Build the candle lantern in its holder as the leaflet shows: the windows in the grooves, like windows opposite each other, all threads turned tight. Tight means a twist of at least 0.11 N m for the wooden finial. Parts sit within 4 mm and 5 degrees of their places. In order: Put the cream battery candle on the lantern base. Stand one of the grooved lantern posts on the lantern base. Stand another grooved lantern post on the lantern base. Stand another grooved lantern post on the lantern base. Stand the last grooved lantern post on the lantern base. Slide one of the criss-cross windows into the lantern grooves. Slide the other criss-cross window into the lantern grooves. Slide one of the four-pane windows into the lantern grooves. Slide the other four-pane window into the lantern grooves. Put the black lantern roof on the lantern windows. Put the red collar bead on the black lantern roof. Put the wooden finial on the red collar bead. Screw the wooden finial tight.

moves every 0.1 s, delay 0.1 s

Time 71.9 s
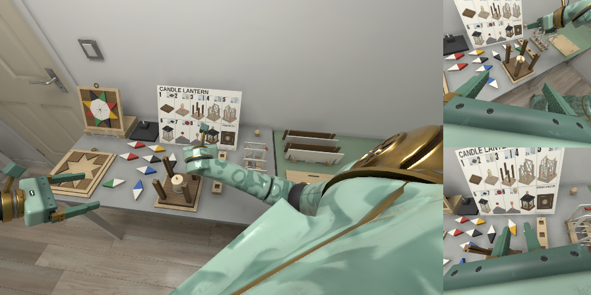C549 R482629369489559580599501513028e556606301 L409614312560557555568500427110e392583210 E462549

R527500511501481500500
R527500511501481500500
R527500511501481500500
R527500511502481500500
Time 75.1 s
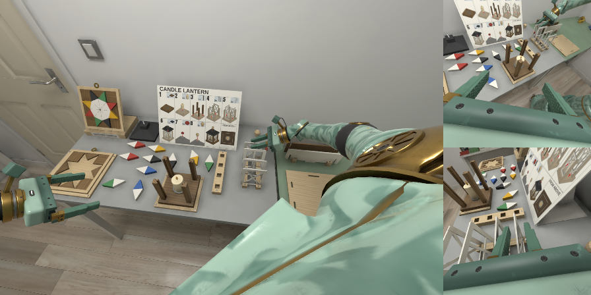C549 R534651389416553514513496599028e582578325 L409614312560557555568500426110e392583210 E462549

hold
R501499500500500500472
hold
hold
R500500499
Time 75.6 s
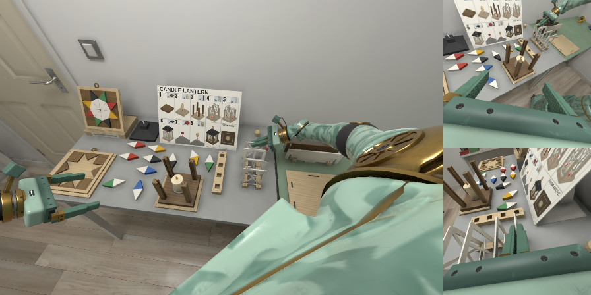C549 R534651390416553514513496599002e582577325 L409614312560557555568500426110e392583210 E462549

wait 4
R500498500
R499488500
R496475499
R484467498
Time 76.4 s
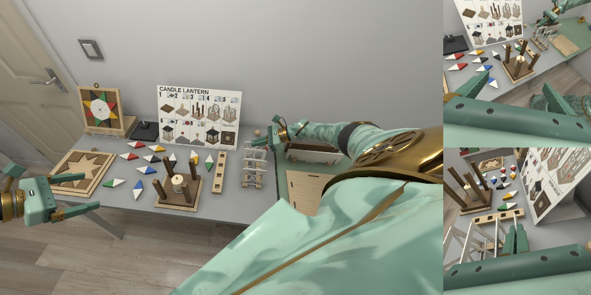C549 R534649389416553514513496599002e585576324 L409614311560557555568500426110e392583210 E462549

R471464498
R462462498
R460462498499500500500
R461463498
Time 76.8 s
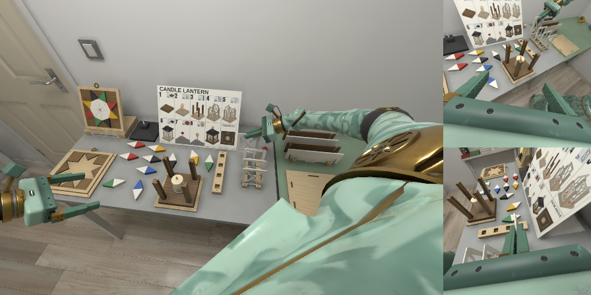C549 R523634389416553514513496599002e592566325 L409614312560557555568500426110e392583210 E462549

R462463498
R460463497499499501500
R459464496
R457469492
